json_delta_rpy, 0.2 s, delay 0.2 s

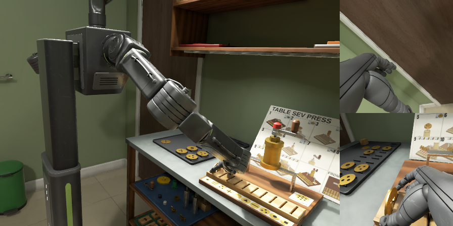R 366 -407 896, -4 71 -71, 100 6 0, 37, tips 12 5 105, 13 71 105, 5 38 52, -9 36 47, -19 35 43. L 293 608 1241, 31 14 -94, -85 -40 -34, 81, tips 13 10 103, 18 -89 104, 3 -90 105, -11 -90 102, -24 -88 86. Base. Camera -287 -917 1304, 60 76 -24, 79 -60 6

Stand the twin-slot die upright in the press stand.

{"right": {"position": {"x": -0.4, "y": 0.8, "z": 17.0}, "grip": 0.52, "thumb": {"thumb_x": 0.0, "thumb_y": 1.4, "thumb_z": 0.0}, "middle": {"middle_x": 0.0, "middle_y": -2.0, "middle_z": 4.4}, "ring": {"ring_x": 0.0, "ring_y": -0.3, "ring_z": 3.2}, "little": {"little_x": -0.4, "little_y": -1.2, "little_z": 2.5}}}
